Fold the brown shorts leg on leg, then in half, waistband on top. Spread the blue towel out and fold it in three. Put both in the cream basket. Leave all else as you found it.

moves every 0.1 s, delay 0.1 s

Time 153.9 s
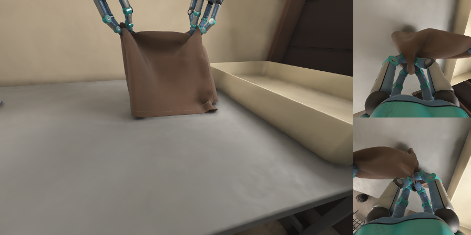C532 R511499367465593508580534451003t500497623i514500623m500514623r495500627e575469309 L463497355528593522551466579006t500508623i513500623m500488623r492500623e407459283 E491532

R499483507503500501500 L497483507503500501500
R499483506503500501500 L498483507504500501500
R498484506504500501500 L498484507504500501500
R498484507504500501500 L498484507504500501500
R498483507504500501500 L499483506504500501500
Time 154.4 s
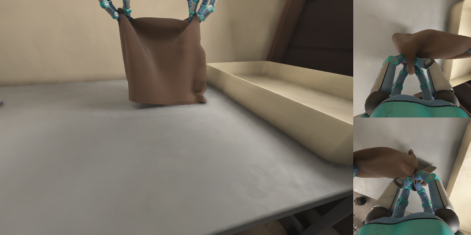C532 R510491371463592514580539454003t500497623i514500623m500514623r495500627e572464309 L462489359526592528551462577006t500508623i513500623m500488623r492500623e410455284 E491532

R499484506504500500500 L499483506504500500500
R499483506504500500500 L498483507504500500500
R499485506503500501500 L498485507503500501500
R499490503 L499490503502500501500
L500495500
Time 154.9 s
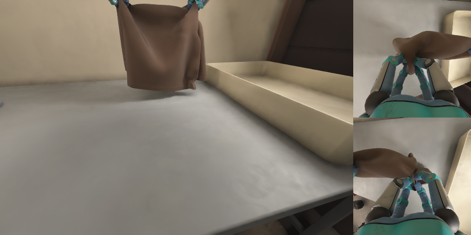C532 R509483376462590519579543456003t500497623i514500623m500514623r495500627e568459309 L461481364525591534552458574006t500508623i513500623m500488623r492500623e414451284 E491532

hold
R500498499
hold
hold
hold
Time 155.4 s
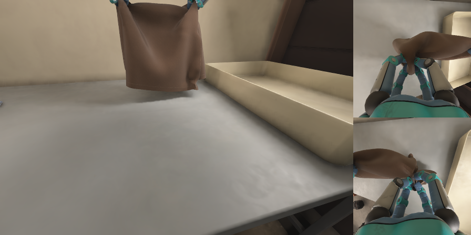C532 R509483376462590519579543456003t500497623i514500623m500514623r495500627e567459309 L461481364525591534552458574006t500508623i513500623m500488623r492500623e414451283 E491532

hold
L500498498
R500497498
L499498498
hold
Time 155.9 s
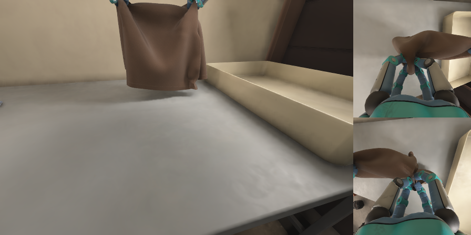C532 R509483376462590519579543456003t500497623i514500623m500514623r495500627e567459309 L461481363525591534552458574006t500508623i513500623m500488623r492500623e414451283 E491532

R501498498
hold
hold
hold
hold
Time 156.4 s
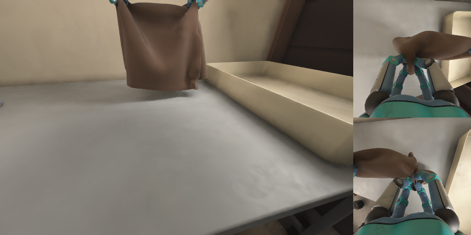C532 R509483375462590519579543456003t500497623i514500623m500514623r495500627e568459309 L460481363525591534552458574006t500508623i513500623m500488623r492500623e413451283 E491532

hold
hold
R500498499
hold
hold
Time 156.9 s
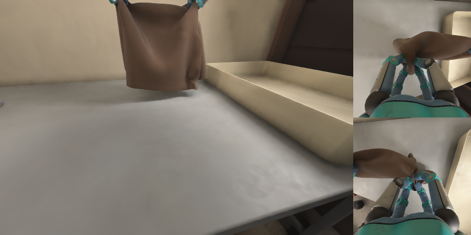C532 R509483376462590519579543456003t500497623i514500623m500514623r495500627e567459309 L460481363525591534552458574006t500508623i513500623m500488623r492500623e413451283 E491532

hold
hold
hold
hold
hold
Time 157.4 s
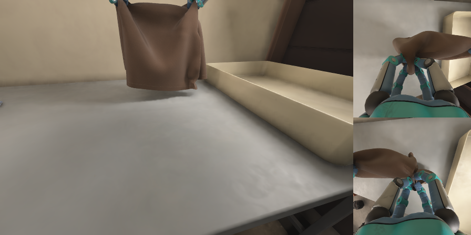C532 R509483376462590519579543456003t500497623i514500623m500514623r495500627e567459309 L460481363525591534552458574006t500508623i513500623m500488623r492500623e413451283 E491532

hold
hold
hold
hold
hold
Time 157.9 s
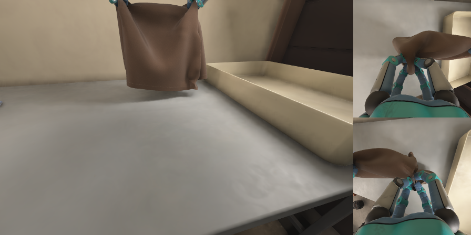C532 R509483375462590519579543456003t500497623i514500623m500514623r495500627e567459309 L460481363525591534552458574006t500508623i513500623m500488623r492500623e413451283 E491532

hold
hold
hold
hold
hold
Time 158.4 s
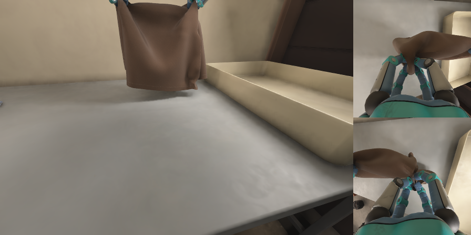C532 R509483375462590519579543456003t500497623i514500623m500514623r495500627e567459309 L460481363525591534552458574006t500508623i513500623m500488623r492500623e413451283 E491532

hold
hold
hold
hold
hold
R499498505503500501500 L499498506503500501500
